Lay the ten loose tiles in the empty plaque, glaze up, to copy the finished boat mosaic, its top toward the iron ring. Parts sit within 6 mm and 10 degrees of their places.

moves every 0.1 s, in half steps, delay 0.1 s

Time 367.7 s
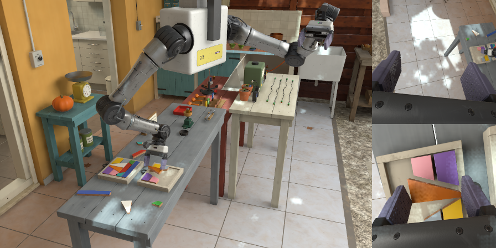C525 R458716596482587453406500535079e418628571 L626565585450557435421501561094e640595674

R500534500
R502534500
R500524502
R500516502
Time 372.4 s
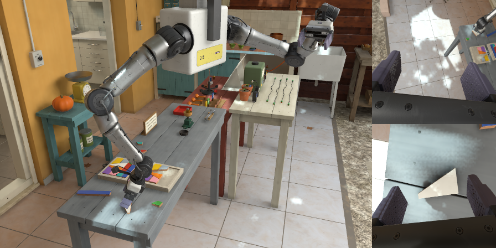C525 R432722540450587498495500600094e416610546 L626565585450557435421501561094e640595674

R502530500500500500460
R500520500500500500460
hold
R500502500500500500460
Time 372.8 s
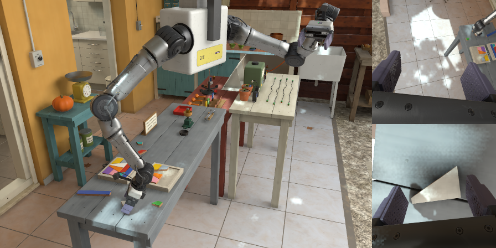C525 R432729540450587498496500600086e418616549 L626565585450557435421501561094e640595674

R500500500500500500460
R500500500500500500490
R500500500500500500490
R500500500500500500490
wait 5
R500472500
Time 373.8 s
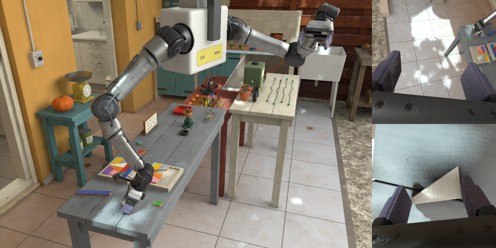C525 R432729540450587498496500600079e418617549 L626565585450557435421501561094e640595674

R502446502500502500500
R502442511500512500500
R510454531500526500500
R521470561500548500500
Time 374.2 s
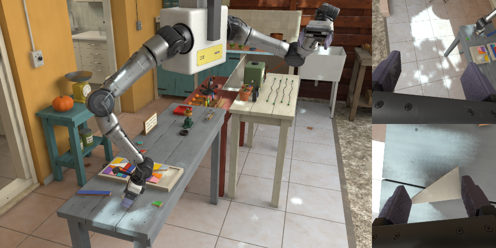C525 R432721541450587499499500600079e415609545 L626565585450557435421501561094e640595674

R529484583500566500500
R535494592502574500500
R537498593502578500500
R539500591500578500500
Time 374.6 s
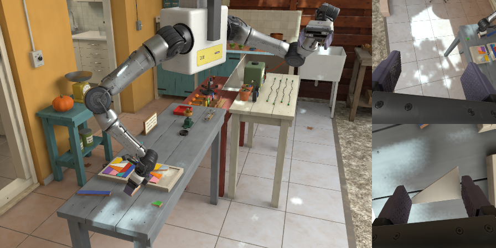C525 R438716557455587521542500591079e412609550 L626565585450557435421501561094e640595674

R539502591500576500500
R542502590500576500500
R542500588500576500500
R542500588500578500500e478510593
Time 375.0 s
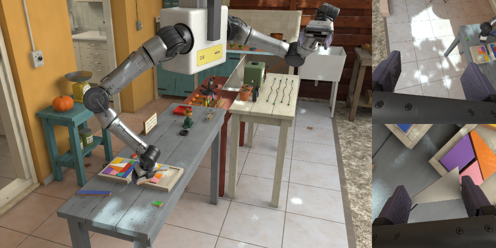C525 R447716577474587542585500552079e408613564 L626565585450557435421501561094e640595674

R542500586500578500500e480506604
R543500584500576500500e483504611
R540500577500572498500
R531500561500558500500
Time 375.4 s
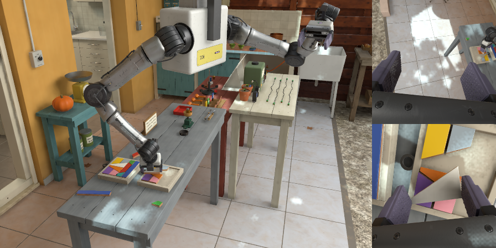C525 R455716593498587550600501503079e404615585 L626565585450557435421501561094e640595674

R523498541500540500500
R513500519498520500500
R503500505
R500500500500500500500
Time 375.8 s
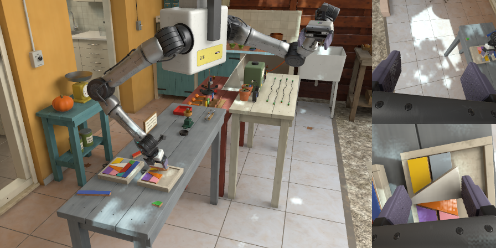C525 R462716605517587546593500464079e403614601 L626565585450557435421501561094e640595674

hold
hold
R498516500
R496534497
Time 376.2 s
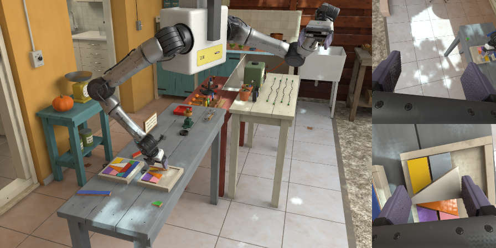C525 R462717605517587546593500464079e403614601 L626565585450557435421501561094e640595674

R498534498
R498526498
R498518500
R500512500
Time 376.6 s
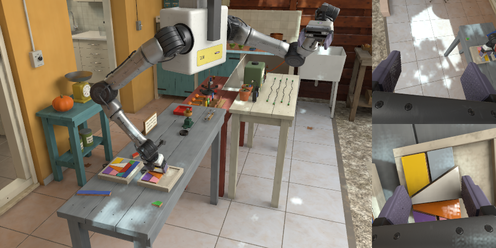C525 R461724605518587546593500464079e406618600 L626565585450557435421501561094e640595674

R496506501
R492504500500500500510
R492502500500500500506
hold
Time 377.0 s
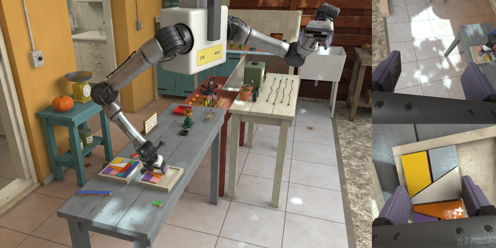C525 R460725605518587547593500464079e407619600 L626565585450557435421501561094e640595674

hold
hold
hold
hold
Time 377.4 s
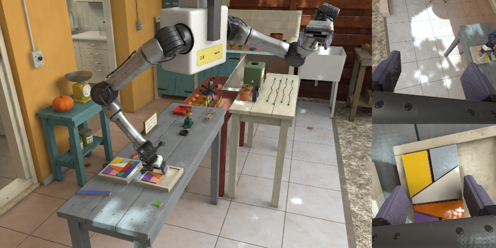C525 R460725605517587546593500464085e407619600 L626565585450557435421501561094e640595674

hold
R500480500
R500462502500498500460
R490460518500488500500
R482470541500474500500
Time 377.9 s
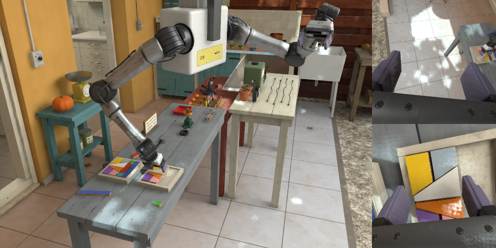C525 R460721605517587546594500465076e405616600 L626565585450557435421501561094e640595674

R466480579498452500500
R453490607496434499500
R446496620496424499500
R444498620496422499500
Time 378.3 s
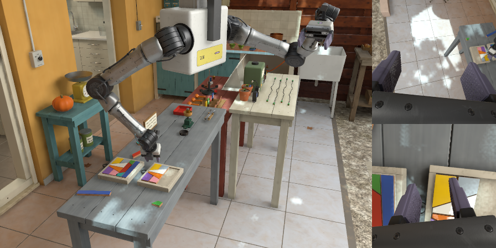C525 R453716621501588548600500498045e402612602 L626565585450557435421501561094e640595674

R444500618496422499500
R447500616494422499500e514508535
R447500614496422497500e519524508
R448500610496422497500e524530513
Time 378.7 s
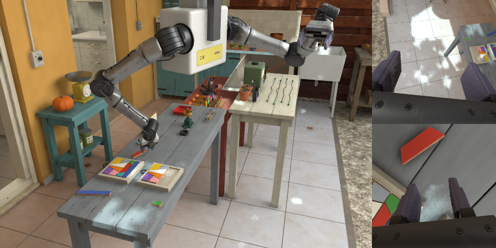C525 R441716647476589538584500554045e404612611 L626565585450557435421501561094e640595674

R447502606496424497500
R450502610499424496500
R452504609499424496500
R455506603499426496500
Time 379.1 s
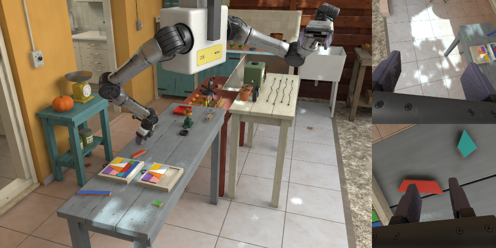C525 R430717671462591517541500591045e410617619 L626565585450557435421501561094e640595674

R465506583498442498500
R477506555500460498500
R489504524500480500500
R497500507500494500500
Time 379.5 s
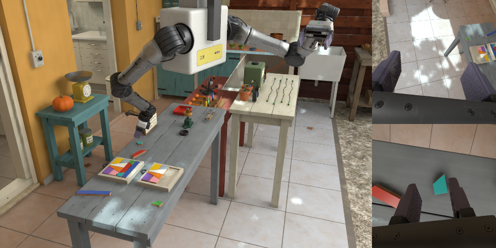C525 R423718689461592499497500600045e419621632 L626565585450557435421501561094e640595674

hold
hold
hold
hold
hold
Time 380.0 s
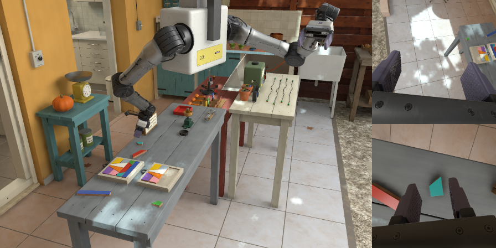C525 R422718690461592498494500600045e420621633 L626565585450557435421501561094e640595674

R500500498
hold
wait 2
R500522498500502500500
R498544498
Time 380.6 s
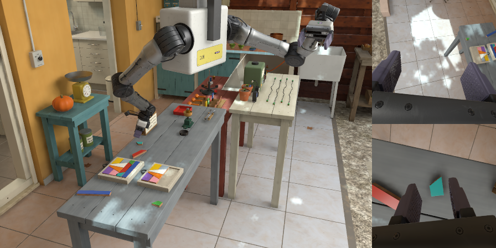C525 R422718690461592498495500600045e420621633 L626565585450557435421501561094e640595674

R502550498500502500500
R500542500500502500460
R500530498500502500460
R500518498500502500460
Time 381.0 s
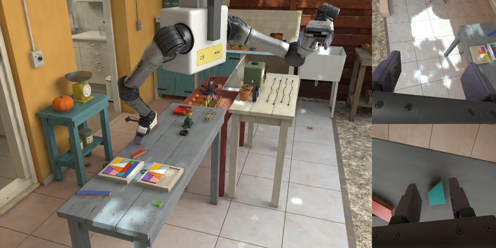C525 R422728689461592498496500600044e427626635 L626565585450557435421501561094e640595674

R500508500500500500461
hold
hold
hold
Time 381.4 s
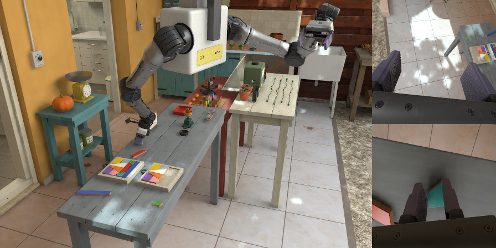C525 R422730689461592498496500600026e429627635 L626565585450557435421501561094e640595674

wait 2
R500472500
R500446498500502500500e453474479
R503442486500510500500
R513456464500520500500
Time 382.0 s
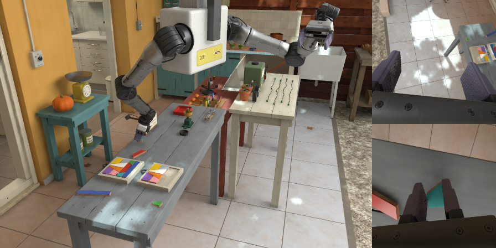C525 R422722689461592499498500600026e424625633 L626565585450557435421501561094e640595674

R529470434500536500500
R538484408500550500500
R543494394500558500500
R545498393500560500500
